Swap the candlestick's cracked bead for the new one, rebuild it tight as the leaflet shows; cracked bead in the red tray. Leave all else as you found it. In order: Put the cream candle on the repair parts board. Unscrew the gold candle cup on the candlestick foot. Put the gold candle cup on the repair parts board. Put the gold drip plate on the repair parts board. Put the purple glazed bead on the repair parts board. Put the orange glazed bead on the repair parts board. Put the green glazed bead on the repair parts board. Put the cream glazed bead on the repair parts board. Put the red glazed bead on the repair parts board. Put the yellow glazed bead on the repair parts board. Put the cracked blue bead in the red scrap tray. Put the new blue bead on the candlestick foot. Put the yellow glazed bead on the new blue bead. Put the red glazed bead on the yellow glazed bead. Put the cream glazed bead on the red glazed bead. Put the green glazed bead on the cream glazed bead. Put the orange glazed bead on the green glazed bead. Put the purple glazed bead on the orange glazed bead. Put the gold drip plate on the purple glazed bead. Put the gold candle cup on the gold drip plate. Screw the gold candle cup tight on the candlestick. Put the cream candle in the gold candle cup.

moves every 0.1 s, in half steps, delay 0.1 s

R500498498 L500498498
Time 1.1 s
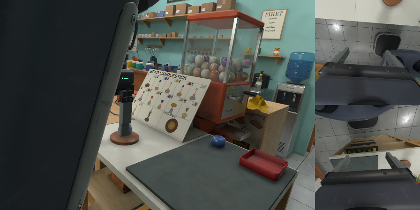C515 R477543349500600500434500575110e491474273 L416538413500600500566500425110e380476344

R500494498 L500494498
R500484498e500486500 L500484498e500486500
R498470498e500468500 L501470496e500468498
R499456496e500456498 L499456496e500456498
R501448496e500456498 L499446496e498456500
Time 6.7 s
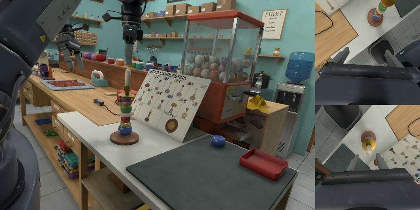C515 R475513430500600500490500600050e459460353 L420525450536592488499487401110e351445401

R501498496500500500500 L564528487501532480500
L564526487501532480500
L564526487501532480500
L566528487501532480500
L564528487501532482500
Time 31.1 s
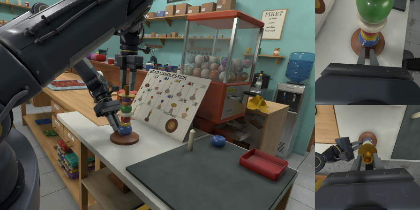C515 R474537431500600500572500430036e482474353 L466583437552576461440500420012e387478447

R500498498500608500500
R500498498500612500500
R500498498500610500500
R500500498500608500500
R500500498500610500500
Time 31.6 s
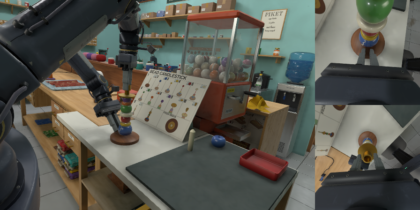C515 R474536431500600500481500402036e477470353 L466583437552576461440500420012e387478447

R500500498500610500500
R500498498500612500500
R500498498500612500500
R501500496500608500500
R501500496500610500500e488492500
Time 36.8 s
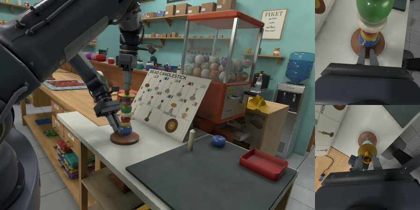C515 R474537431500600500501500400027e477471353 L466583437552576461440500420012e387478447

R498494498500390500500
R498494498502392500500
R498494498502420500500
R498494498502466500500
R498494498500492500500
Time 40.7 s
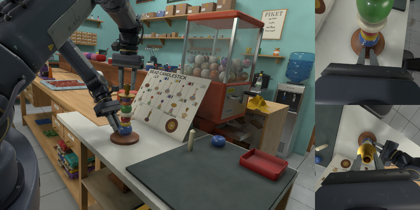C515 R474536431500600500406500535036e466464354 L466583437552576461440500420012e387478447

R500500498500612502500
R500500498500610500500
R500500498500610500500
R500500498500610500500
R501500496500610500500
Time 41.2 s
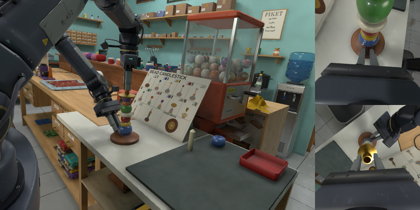C515 R474537431500600500480500598036e461463355 L466583437552576461440500420012e387478447

R500498498500610500500
R501500496500610500500
R500500498502610500500
R500500498502608500500
R500498498500594500500
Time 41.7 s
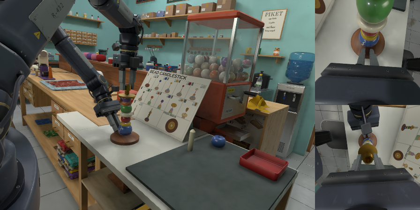C515 R474537431500600500572500569036e454462357 L466583437552576461440500420012e387478447

R500498498500552500500
hold
hold
R500500498500498500480
hold
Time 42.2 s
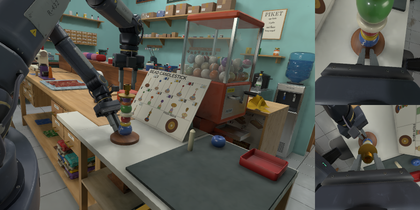C515 R474537431500600500591500542036e451462357 L466583437552576461440500420012e387478447

R501500496500500500500
hold
R499498496
hold
R499498496500484500500
R499498496500442500500
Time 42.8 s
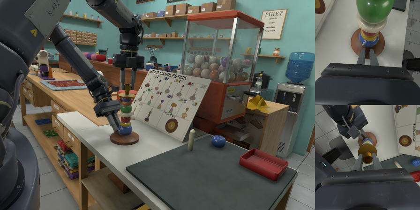C515 R474537431500600500591500542027e451462357 L466583437552576461440500420012e387478447

R499498496500406500500
R499498496500390500500
R499498496500388500500
R499498496500390500500
R498496498500390500500
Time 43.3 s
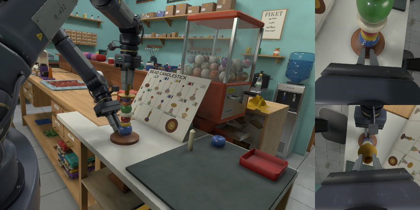C515 R474537431500600500536500593027e456462356 L466583437552576461440500420012e387478447

R498496498500388500500
R500496498500388500500
R498496498500390500500
R498496498502390500500
R498496498502392500500
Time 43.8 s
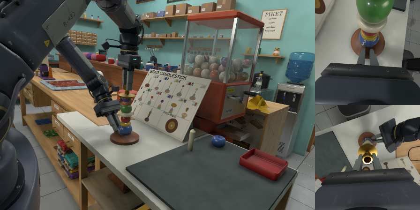C515 R474537431500600500439500579027e463463355 L466583437552576461440500420012e387478447

R498496498500390500500
R498496498500390500500
R498496498502388500500
R498494498502390500500
R498494500500392500500
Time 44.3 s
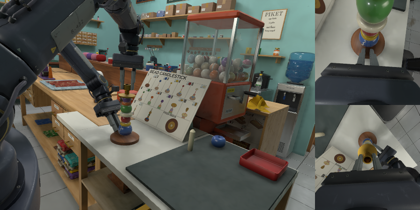C515 R474537431500600500400500491027e469465353 L466583437552576461440500420012e387478447

R498494500500390500500
R498494498502390500500
R498494498502390502500
R496494497500390500500
R496494497500388500500e524518499
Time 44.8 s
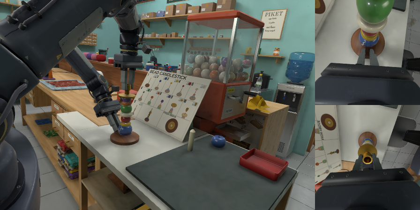C515 R474537431500600500453500412027e474468353 L466583437552576461440500420012e387478447

R496494497500388500500
R498494498500390502500
R496494497500388502500
R496492497500390500500
R496492497500406500500
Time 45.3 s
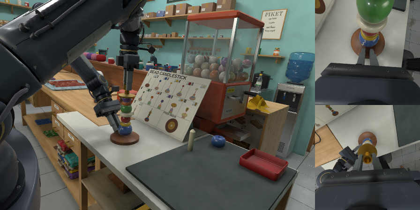C515 R474536431500600500550500414027e479472353 L466583437552576461440500420012e387478447

R498494498500448500500
hold
hold
R500498498500500500500
hold
hold
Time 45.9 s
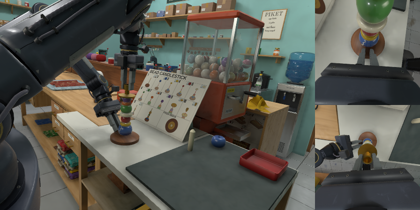C515 R474536431500600500582500443027e481474353 L466583437552576461440500420012e387478447

hold
R500498498500500500510
R500498498500500500509
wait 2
R498500498500502500500
R499498496500530500500
R499496496500572500500
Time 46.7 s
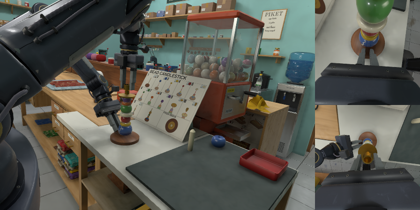C515 R474536431500600500582500443036e481474353 L466583437552576461440500420012e387478447

R498494498500600500500
R498496498500608500500
R500498498500610500500
R500500498500610500500
R500500498500608500500
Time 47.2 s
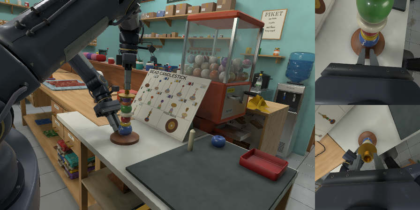C515 R474536431500600500512500401036e477470353 L466583437552576461440500420012e387478447

R500500498500612500500
R501500496500610500500
R500498498500610500500
R500498498500610500500
R500500498500610500500
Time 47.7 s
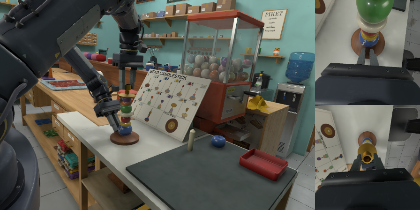C515 R474536431500600500423500437036e472467353 L466583437552576461440500420012e387478447

R501500496500610500500
R498500498500610500500
R498498498500612500500
R500498498500610500500e486494502
R500498498502608500500
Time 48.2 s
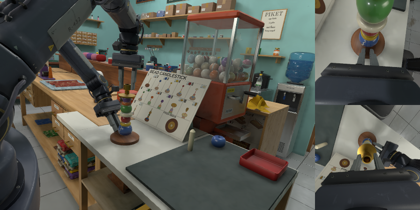C515 R474536431500600500405500532036e465464354 L466583437552576461440500420012e387478447

R503500496502610500500
R500500498500610500500
R500500498500610500500
R498500498500608500500
R501498496500612500500
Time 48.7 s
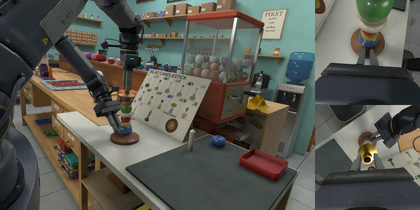C515 R474536431500600500475500597036e460463355 L466583437552576461440500420012e387478447

R500500498500608500500
R500500498500608500500
R500500498500610500500
R500498498502608500500
R500498498502582500500
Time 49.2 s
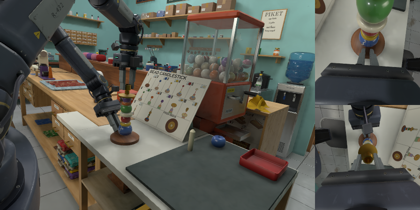C515 R474536431500600500569500572036e453462357 L466583437552576461440500420012e387478447

R501500496500540500500
R500500498
R500498498500500500480
hold
hold
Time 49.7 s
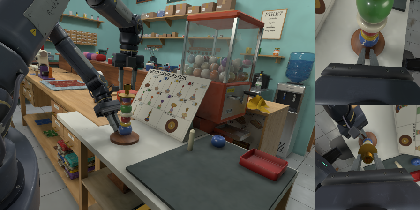C515 R474536431500600500591500542036e451462358 L466583437552576461440500420012e387478447

hold
hold
hold
hold
R498500498500472500500
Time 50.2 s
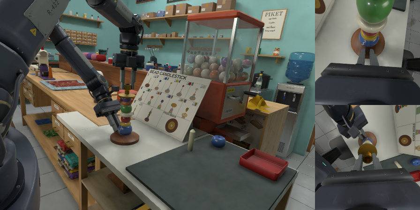C515 R474536431500600500591500542027e451462357 L466583437552576461440500420012e387478447

R498500498500428500500
R498500498500398500500
R498498498500392500500
R498498498500390500500
R498498498500390500500
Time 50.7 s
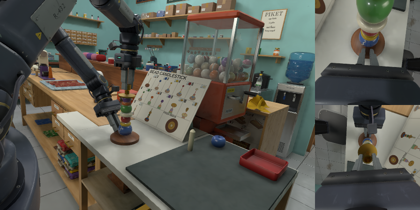C515 R474536431500600500540500592027e455462356 L466583437552576461440500420012e387478447

R498498498500386500500
R498498498500390500500
R498498498500390500500
R498498498500388500500
R498498498500390500500
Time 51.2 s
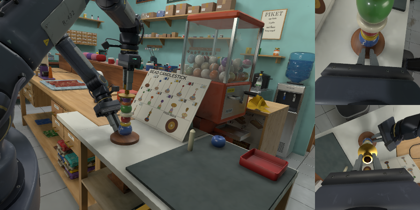C515 R474536431500600500443500582027e462463355 L466583437552576461440500420012e387478447

R498498498500388500500
R498496498500388500500
R498496498500390500500
R498496498500390500500
R498496498500390500500
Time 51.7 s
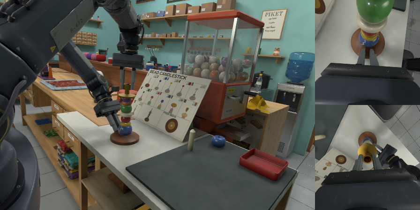C515 R474536431500600500400500496027e468465354 L466583437552576461440500420012e387478447

R498496498500388500500
R498496498500390500500
R498496498500388500500
R498496498500388500500
R498496498500388500500e527518498
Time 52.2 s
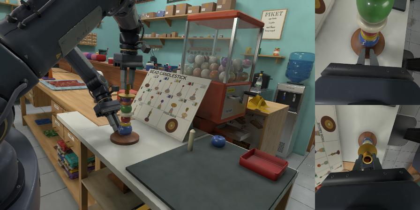C515 R474536431500600500451500413027e473467353 L466583437552576461440500420012e387478447

R498496498500392500500
R498494498500390500500
R498494498500390500500
R498498498500390500500
R500500498500390502500
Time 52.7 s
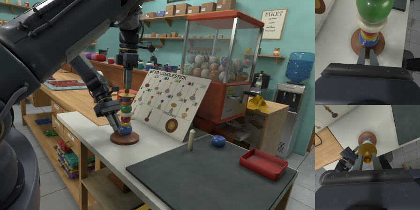C515 R474535431501600500546500411027e478471353 L466583437552576461440500420012e387478447

R498500498500416502500
R498498498502462500500
hold
hold
R500496498
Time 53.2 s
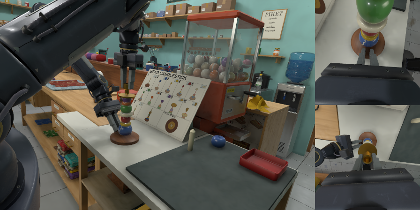C515 R474536431501600501582500443027e481473352 L466583437552576461440500420012e387478447

R503480496500502502500
R505464493500506502500
R518472486500516500500
R531492480500526500500
R542512474500534500500
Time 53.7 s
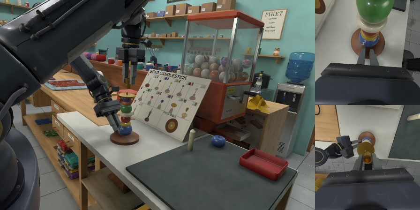C515 R476531429500600500577500436027e481471351 L466583437552576461440500420013e387478447

R547524470500538500500
R549532469500540500500
R547536470500540500500
R547538470500538500500
R547538470500538500500
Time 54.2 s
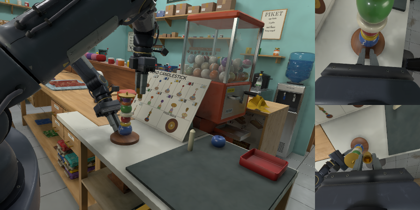C515 R489538422500600500550500414027e486470344 L466583437552576461440500420013e387478447

R547538470500538500500
R547538470500540500500
R547540470500540500500
R547538470500540500500
R547538468500540500500
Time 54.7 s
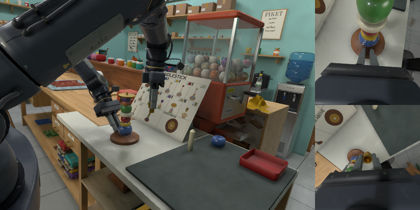C515 R501549415500600500517500401027e491471339 L466583437552576461440500420013e387478447

R547538470500538500500
R547540470500540500500
R547540470500540500500
R547542470500540500500
R547546470500538500500e521522493
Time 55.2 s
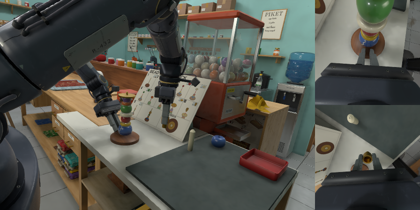C515 R514560407500600500480500402027e495473336 L466583437552576461440500420013e387478447

R546554472500538500500e523528495
R544562472500538500500
R533568478500528500500
R520566485500518498500
R511552492500510498500
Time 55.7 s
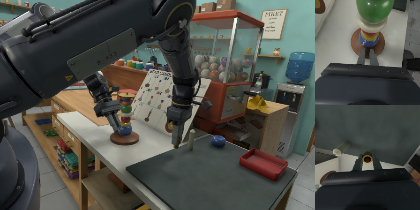C515 R524576401499600500451500413027e500480335 L466583437552576461440500420013e387478447

R503530496
R500512500
hold
R498502500
hold
R500498498
hold
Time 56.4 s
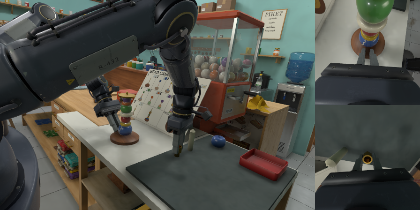C515 R525582400500600500449500414027e502484337 L466583437552576461440500420013e387478447

hold
R498498500
R498500500500500500513
hold
hold
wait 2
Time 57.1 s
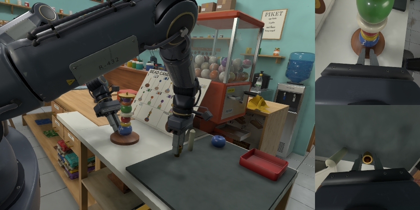C515 R525582400500600500449500414039e502484337 L466583437552576461440500420013e387478447

hold
R500496500
R498480500
R496458501500502500504
R487436506500512500500
R474422514500524500509
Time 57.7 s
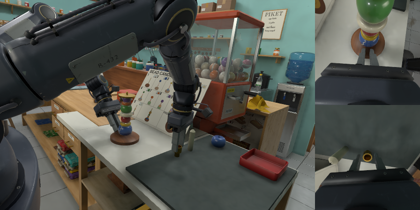C515 R525578400500600500448500414040e501482336 L466583437552576461440500420013e387478447

R463422521500534500500
R458434522500538502505
R460446523500540502500
R458450524500540500504
R456454524500540500500
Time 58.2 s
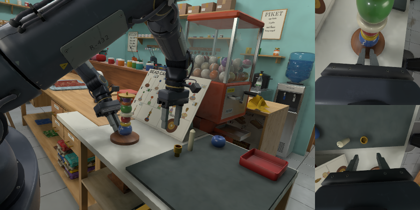C515 R516560406500600500425500434054e493472337 L466583437552576461440500420013e387478447

R456454524500540500505
R456456524500540500500
R454458526500540500504
R454460526500540502500
R454462526500538502505
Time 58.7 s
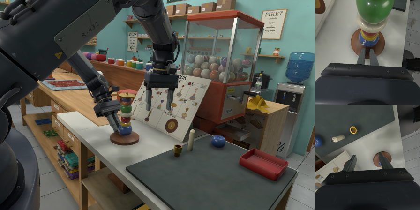C515 R505548413500600501406500465067e484466340 L466583437552576461440500420013e387478447

R452462527500538500500
R452466527500540500505
R450468527500540500500
R449470529500540500505
R445472531500540500500
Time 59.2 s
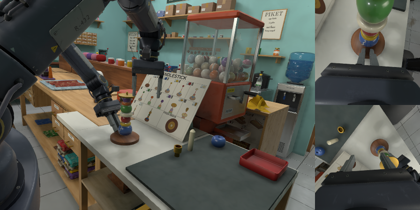C515 R492539420500600501400500501077e476463345 L466583437552576461440500420013e387478447

R445476531500540500500
R447486529500538502500
R450498527500536500500
R458520522500528500500
R471540516500520500500
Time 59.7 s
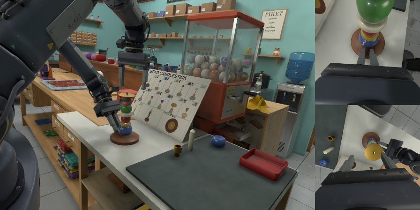C515 R478534428500600500407500536082e467463352 L466583437552576461440500420013e387478447

R487546506500512500500
R494536501
R498518498
hold
hold
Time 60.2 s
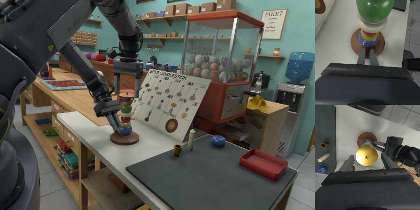C515 R474543431500600500411500545082e465465355 L466583437552576461440500420013e387478447

R500500498
R500500498500500500479
hold
hold
hold
hold
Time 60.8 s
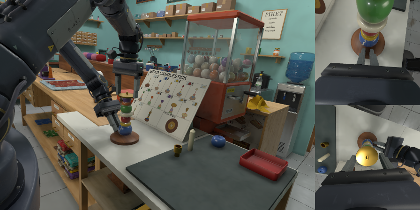C515 R474543431500600500411500545064e465465355 L466583437552576461440500420013e387478447

hold
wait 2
R500478498
R503456496
R511452492502506500500
R523464483500514500500
